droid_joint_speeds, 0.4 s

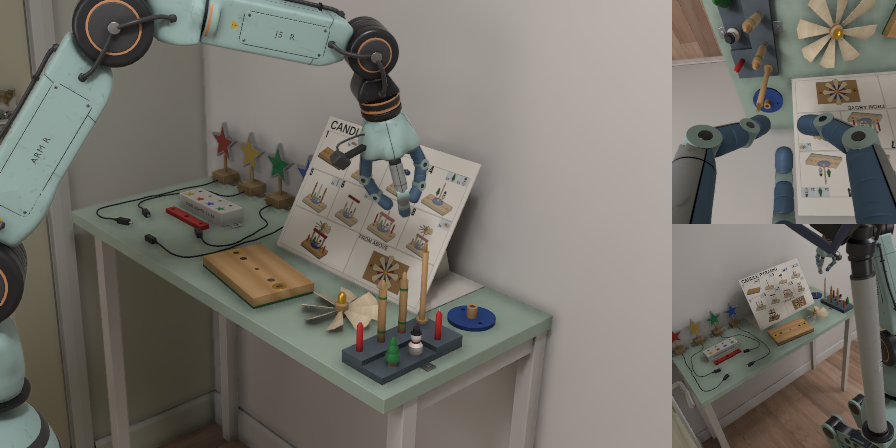R joints 28 14 77 12 62 -85, 538 -237 222, 27 -5 -96, 57 81 11, 30, tips 0 -23 147, 20 11 147, -20 11 147. Torso joints 76. Base. Camera -440 -1146 724, 63 68 -38, 74 -67 2

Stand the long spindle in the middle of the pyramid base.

[0.21, -0.03, 0.05, 0.22, -0.25, -0.02, 0.79, 0.000, 0.000, 0.000, 0.000, 0.000, 0.000, 0.000, 0.000, 0.000, 0.000, 0.000, 0.000, 0.000]
